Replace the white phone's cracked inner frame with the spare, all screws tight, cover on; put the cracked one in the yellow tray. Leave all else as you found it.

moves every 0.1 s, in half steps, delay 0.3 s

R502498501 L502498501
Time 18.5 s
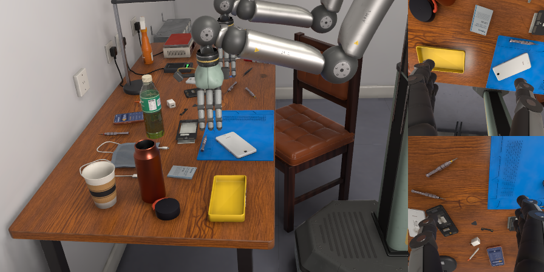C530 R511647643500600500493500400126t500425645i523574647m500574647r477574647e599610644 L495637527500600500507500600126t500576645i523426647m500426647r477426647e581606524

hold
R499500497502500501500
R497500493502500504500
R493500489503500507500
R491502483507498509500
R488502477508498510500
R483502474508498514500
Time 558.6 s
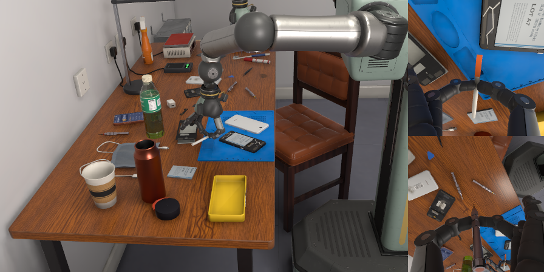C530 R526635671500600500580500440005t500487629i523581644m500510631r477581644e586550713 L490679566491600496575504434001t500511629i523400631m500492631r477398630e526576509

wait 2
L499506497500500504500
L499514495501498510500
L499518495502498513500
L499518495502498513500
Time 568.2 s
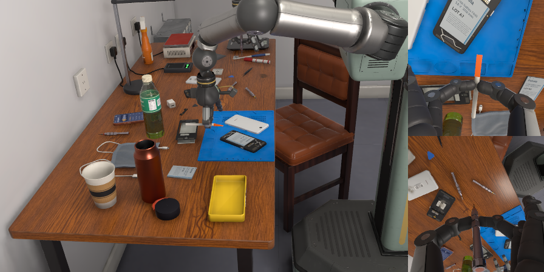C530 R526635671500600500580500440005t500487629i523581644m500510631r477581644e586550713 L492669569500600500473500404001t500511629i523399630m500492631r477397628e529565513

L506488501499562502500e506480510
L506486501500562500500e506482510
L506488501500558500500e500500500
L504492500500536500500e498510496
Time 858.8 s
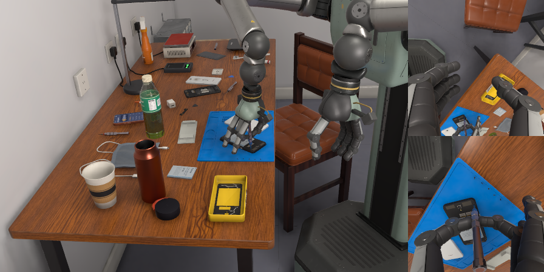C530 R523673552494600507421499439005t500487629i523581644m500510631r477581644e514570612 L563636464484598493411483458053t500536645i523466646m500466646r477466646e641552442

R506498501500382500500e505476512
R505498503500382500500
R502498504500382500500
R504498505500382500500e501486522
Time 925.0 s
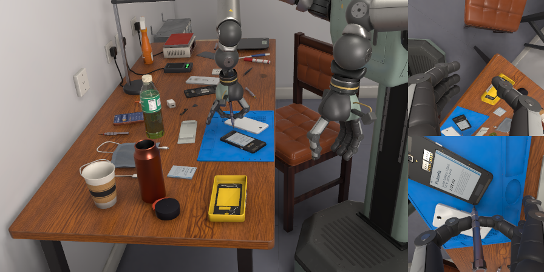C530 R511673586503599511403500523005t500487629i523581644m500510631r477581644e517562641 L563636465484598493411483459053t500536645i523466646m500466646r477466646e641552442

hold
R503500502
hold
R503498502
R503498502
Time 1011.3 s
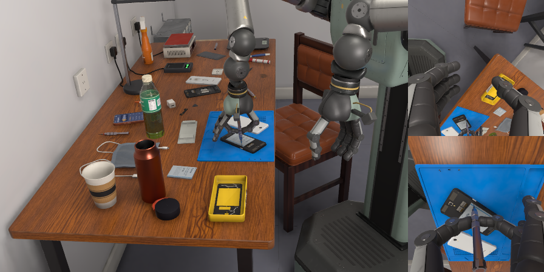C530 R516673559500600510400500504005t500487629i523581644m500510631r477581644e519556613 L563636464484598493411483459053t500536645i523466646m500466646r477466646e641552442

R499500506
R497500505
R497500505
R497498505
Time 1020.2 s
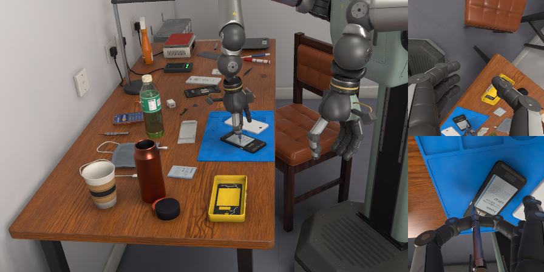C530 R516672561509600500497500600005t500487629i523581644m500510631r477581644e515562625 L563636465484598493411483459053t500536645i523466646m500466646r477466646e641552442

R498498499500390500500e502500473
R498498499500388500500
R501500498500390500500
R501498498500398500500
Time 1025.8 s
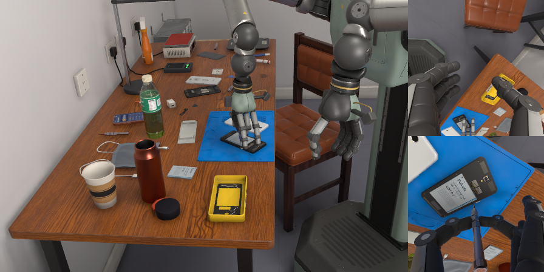C530 R516672559492600495559500419005t500487629i523581644m500510631r477581644e515562626 L563635465484598493411483459053t500536645i523466646m500466646r477466646e641552442

R503498507500382500500
R501498505499382502500e507484492
R500500504499382502500
R498498503500384500500
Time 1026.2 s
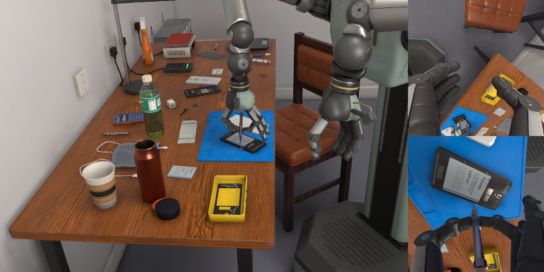C530 R517672560499600491600500494005t500487629i523581644m500510631r477581644e517559629 L563635465484598493411483459053t500536645i523466646m500466646r477466646e641552442

R500498504500386500500e500498484
R498498503498388499500e493514491
R498498503498386499500e491526492
R498500503500384500500e489528487
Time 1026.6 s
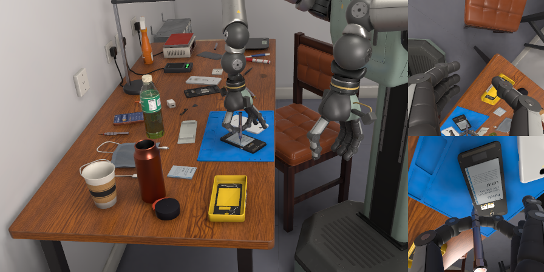C530 R516672561506600494569500573005t500487629i523581644m500510631r477581644e518556627 L563636464484598493411483459053t500536645i523466646m500466646r477466646e641552442

R498500503499382502500e490528485
R497498501499382502500
R497498501500382500500e500506469
R497496498500382500500
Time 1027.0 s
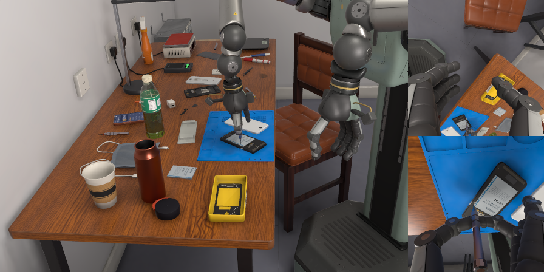C530 R516672561509600500489501599005t500487629i523581644m500510631r477581644e516561625 L563635465484598493411483459053t500536645i523466646m500466646r477466646e641552442

R498500499500380500500
R498498499499380502500
R501498498499384502500
R503498499500422500500
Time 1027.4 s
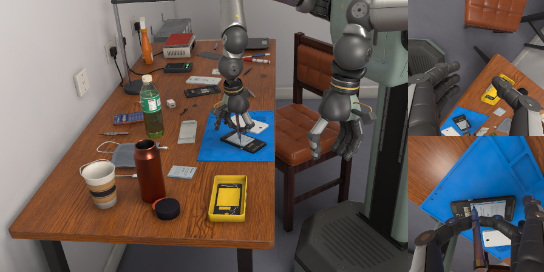C530 R515672561504600508410500544005t500487629i523581644m500510631r477581644e517559618 L563636464484598493411483459053t500536645i523466646m500466646r477466646e641552442

R502498501500468500500
hold
hold
R499508502
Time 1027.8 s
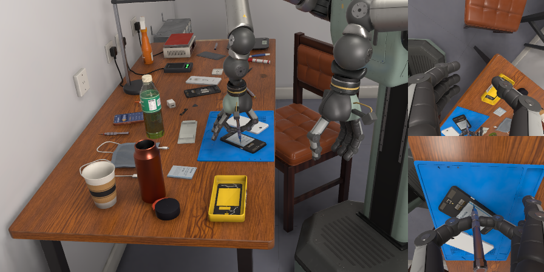C530 R515672560499600509400500499005t500487629i523581644m500510631r477581644e519555614 L563636464484598493411483459053t500536645i523466646m500466646r477466646e641552442

R499516502
R501512503
R501502503498508499500
R502502504498550499500
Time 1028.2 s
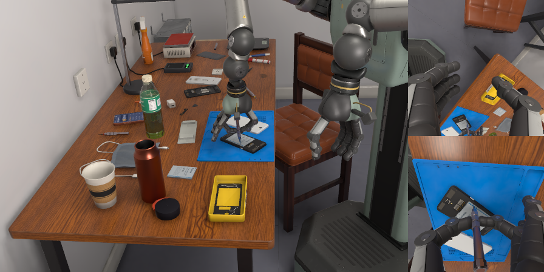C530 R514674560499600509400499499005t500487629i523581644m500510631r477581644e518557614 L563636464484598493411483459053t500536645i523466646m500466646r477466646e641552442

R501502505500594500500
R502502508500614500500
R505502508500620500500e485532533
R505502508500622500500e488532532
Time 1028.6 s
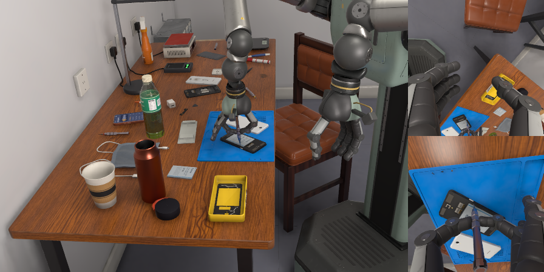C530 R514674561503600508410500544005t500487629i523581644m500510631r477581644e517560616 L563636464484598493411483459053t500536645i523466646m500466646r477466646e641552442

R506502506500620500500e489534535
R507502504500620500500e489532538
R507502504500622500500e491532539
R506502501498620499500e494530534
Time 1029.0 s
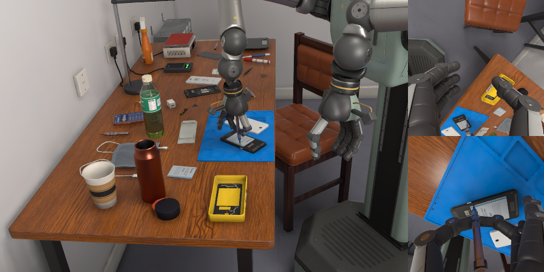C530 R515674561508600503467500594005t500487629i523581644m500510631r477581644e514566625 L563636465484598493411483459053t500536645i523466646m500466646r477466646e641552442

R506502501498620499500
R507502500500620500500
R507502500501620498500
R505502499501620498500e497520510
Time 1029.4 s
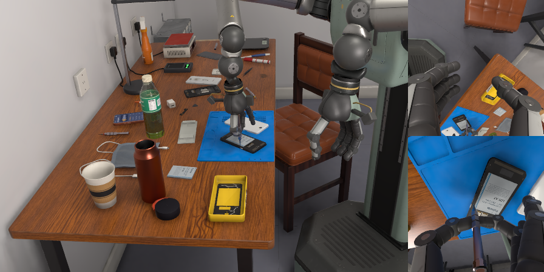C530 R516674561507600495553501585005t500487629i523581644m500510631r477581644e513572633 L563636465484598493411483459053t500536645i523466646m500466646r477466646e641552442

R504502498500620500500
R505502496500620500500
R504502498500622500500e497512489
R502502497500622500500
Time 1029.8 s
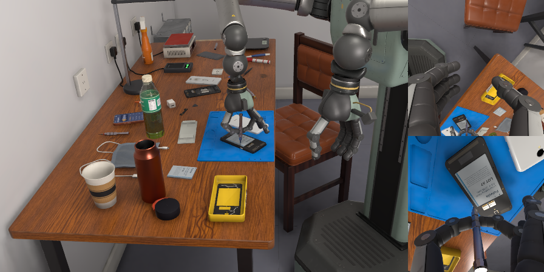C530 R517674560500600491600501502005t500487629i523581644m500510631r477581644e512576636 L563635465484598493411483459053t500536645i523466646m500466646r477466646e641552442

R499502497500618500500
R499502497500620500500e498494471
R499502497500620500500e501480463
R498502499500620500500e504470463
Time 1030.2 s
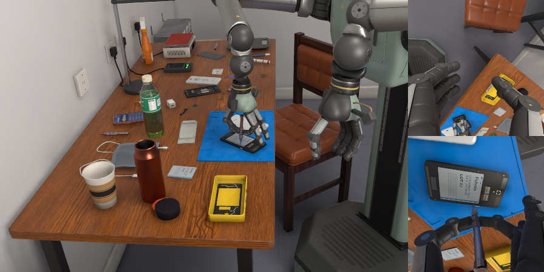C530 R516674560493600494564500423005t500487629i523581644m500510631r477581644e512579633 L563636465484598493411483459053t500536645i523466646m500466646r477466646e641552442

R497502501500622500500e507468457
R496502502500620500500e506474466
R496502502500620500500e505482473
R495502504500620500500
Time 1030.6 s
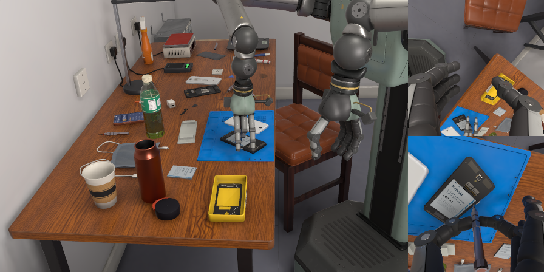C530 R516674559491600501491500400005t500487629i523581644m500510631r477581644e512573625 L563636464484598493411483459053t500536645i523466646m500466646r477466646e641552442

R497502505500614500500e497516489
R500502504500570500500
R501502503500526500500
hold
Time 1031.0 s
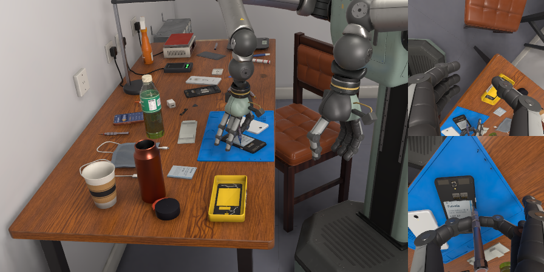C530 R515674560495600507418500442005t500487629i523581644m500510631r477581644e513572621 L563636464484598493411483459053t500536645i523466646m500466646r477466646e641552442

hold
R501494503
R499486502500492500500
R500488500499452502500
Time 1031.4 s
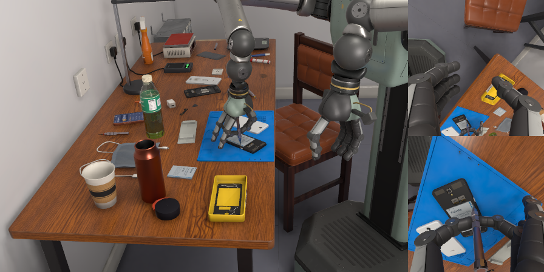C530 R515674560496600508412500452005t500487629i523581644m500510631r477581644e513572621 L563636464484598493411483459053t500536645i523466646m500466646r477466646e641552442

R505494499497408501500e504482505
R507498500500386500500
R504498500500382500500
R504498500500380500500e504482516
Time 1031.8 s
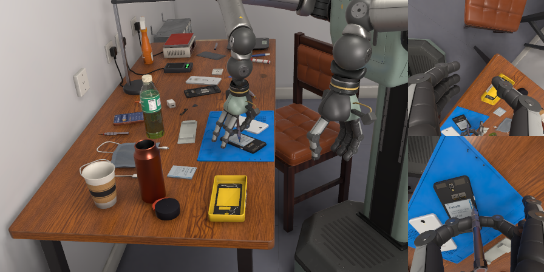C530 R515672559493600505435499424005t500487629i523581644m500510631r477581644e513570622 L563636464484598493411483459053t500536645i523466646m500466646r477466646e641552442

R503498502500380500500
R505498503500384500500e504482521
R507498504500382500500
R504498505500382500500
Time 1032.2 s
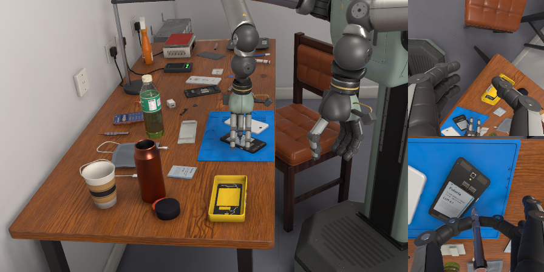C530 R515672559491600498517500402005t500487629i523581644m500510631r477581644e514566625 L563636465484598493411483458053t500536645i523466646m500466646r477466646e641552442

R504500505500380500500e504488516
R503500507500380500500
R503498507500382500500e506484506
R500498507498382499500
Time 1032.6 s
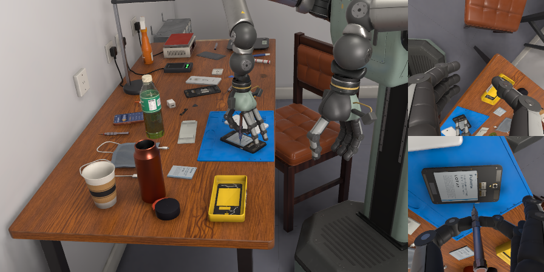C530 R516672559496600492593500462005t500487629i523581644m500510631r477581644e515563629 L563636465484598493411483459053t500536645i523466646m500466646r477466646e641552442

R499498506500382500500e506482490
R497498505500382500500
R500498504500382500500
R498498503499384502500e501498479
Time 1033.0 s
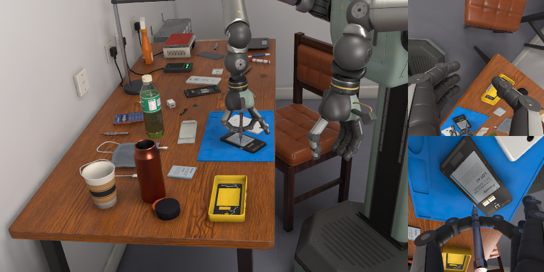C530 R516672560504600492588500548005t500487629i523581644m500510631r477581644e517559629 L563635465484598493411483459053t500536645i523466646m500466646r477466646e641552442

R498498503497386501500e494516487
R498500503500384500500e489526487
R496500502500382500500e491526483
R497498501500382500500e494520478
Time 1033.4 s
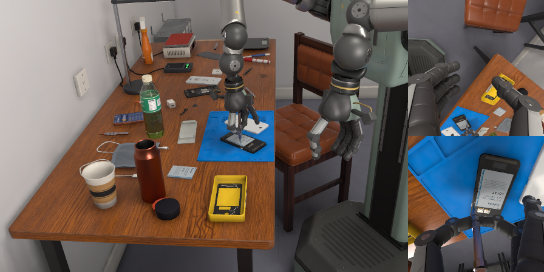C530 R516672561509600498520501598005t500487629i523581644m500510631r477581644e517558626 L563636464484598493411483459053t500536645i523466646m500466646r477466646e641552442

R498498499500382500500
R497498498499382502500e504494470
R498498499500380500500e502498478
R500498500500382500500
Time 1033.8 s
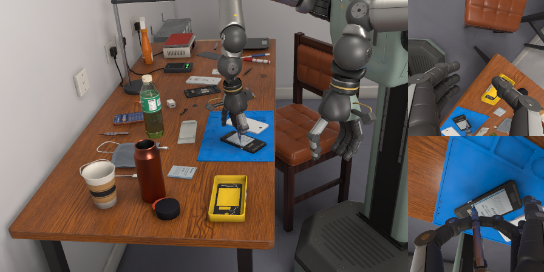C530 R515672561507600505446500584005t500487629i523581644m500510631r477581644e516561622 L563636465484598493411483459053t500536645i523466646m500466646r477466646e641552442

R499500497500386500500
R501498498500426500500
R502498501500472500500
hold
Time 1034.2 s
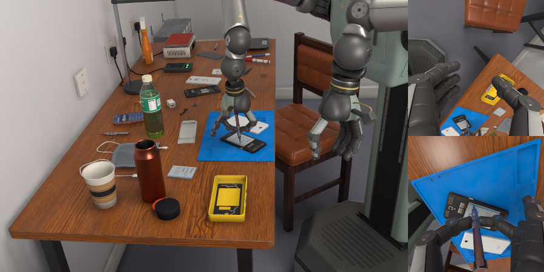C530 R514672560501600509401500511005t500487629i523581644m500510631r477581644e517559616 L563636465484598493411483459053t500536645i523466646m500466646r477466646e641552442

hold
R501508503
R501516503
Rt500521483m500467469
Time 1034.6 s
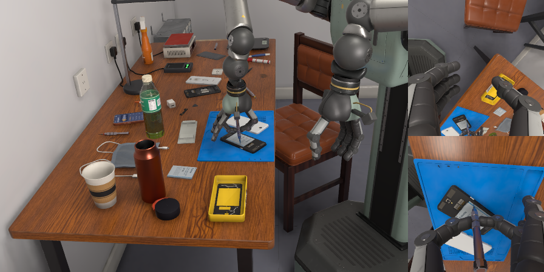C530 R514672560500600509400500499005t500487629i523581644m500510631r477581644e518558615 L563636465484598493411483459053t500536645i523466646m500466646r477466646e641552442

R502502501500508500500
R502502504500550500500
R503502507500594500500
R502502508500614500500
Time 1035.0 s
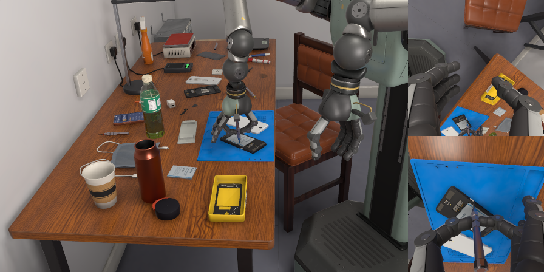C530 R514674560500600509400500501005t500487629i523581644m500510631r477581644e517559615 L563636464484598493411483459053t500536645i523466646m500466646r477466646e641552442

R502502508500618500500
R505502508500620500500e489530535
R506502506500622500500e490528536
R506502506500622500500e492530537
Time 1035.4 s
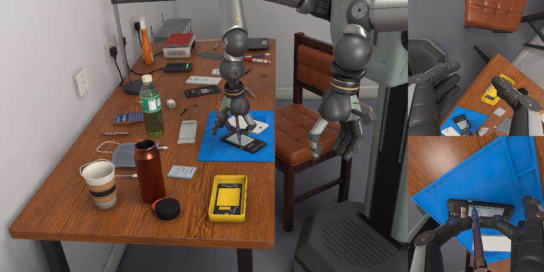C530 R515674561506600506429500570005t500487629i523581644m500510631r477581644e514565621 L563636464484598493411483459053t500536645i523466646m500466646r477466646e641552442

R507502504500620500500e493532535
R508502502500620500500e494530534
R506502501500620500500e495530532
R506502501500620500500
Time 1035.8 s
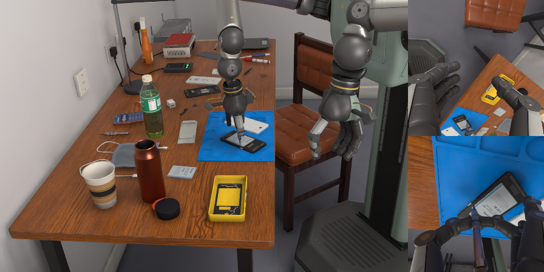C530 R516674561508600498522500598005t500487629i523581644m500510631r477581644e513571630 L563636465484598493411483459053t500536645i523466646m500466646r477466646e641552442

R504502500500620500500e498520520
R505502499500620500500
R505502499500620500500
R504502498501620498500
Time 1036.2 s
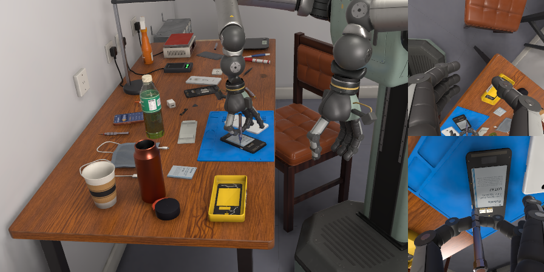C530 R516674561503600491590501544005t500487629i523581644m500510631r477581644e512576636 L563635465484598493411483459053t500536645i523466646m500466646r477466646e641552442

R502502497501618498500e497514486
R502502497500620500500
R501502498500620500500e498504476
R499502497500616500500e501484468
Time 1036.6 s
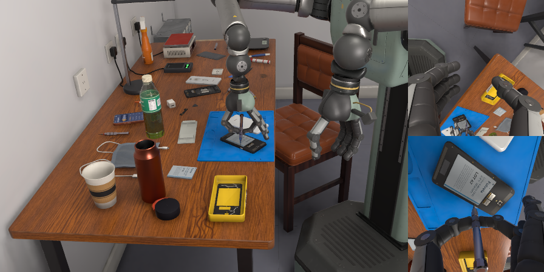C530 R517674560497600491595500468005t500487629i523581644m500510631r477581644e512580635 L563635465484598493411483459053t500536645i523466646m500466646r477466646e641552442

R498502499500616500500e504468458
R498502499500618500500e506458459
R497502501500620500500e507468457
R496502502500620500500e505482464
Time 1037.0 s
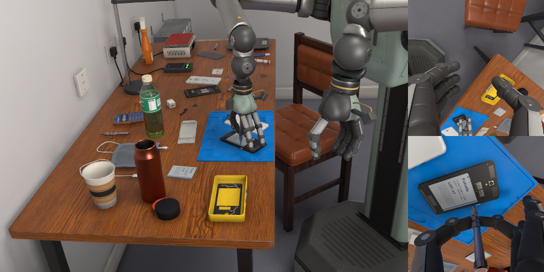C530 R516674559491600496537500407005t500487629i523581644m500510631r477581644e512576629 L563635465484598493411483459053t500536645i523466646m500466646r477466646e641552442

R495502504500620500500e502498473
R495502504500620500500e502492480
R497502505500614500500e502496485
R500502504500574500500
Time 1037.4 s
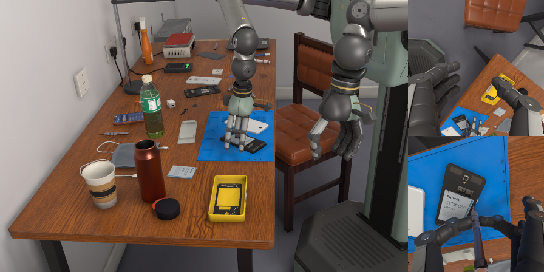C530 R515674559492600504450500413005t500487629i523581644m500510631r477581644e513572622 L563636464484598493411483459053t500536645i523466646m500466646r477466646e641552442

R501502503500528500500
hold
hold
R501494503
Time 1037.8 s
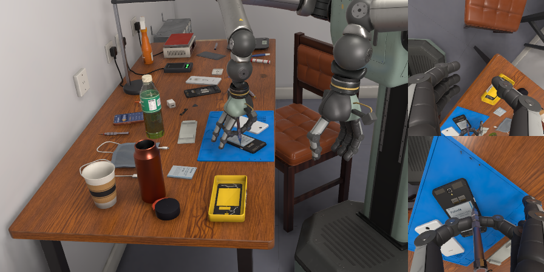C530 R515674560495600508412500452005t500487629i523581644m500510631r477581644e513571620 L563636464484598493411483459053t500536645i523466646m500466646r477466646e641552442

R501486503500492500500
R502488501500450500500
R503494499500406500500e504478505
R505498499498386499500
